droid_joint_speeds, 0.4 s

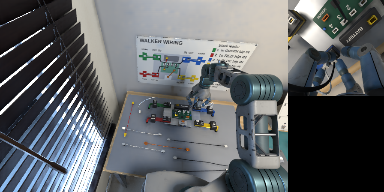R joints 54 -65 44 80 0 56 8, 616 -47 121, 0 0 -100, 100 5 0, 2, tips 0 -13 157, 29 0 159, 0 9 157, -48 0 160. Torso joints 578. Base. Camera 17 178 806, 65 13 -75, 19 -98 0

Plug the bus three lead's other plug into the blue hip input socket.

[-0.02, 0.03, 0.04, 0.01, 0.00, -0.05, 0.00, 1.00, 0.000, 0.000, 0.000, 0.000, 0.000, 0.000, 0.000, 0.000, 0.000, 0.000, 0.000, 0.000, -0.001, 0.000, 0.000, 0.000]
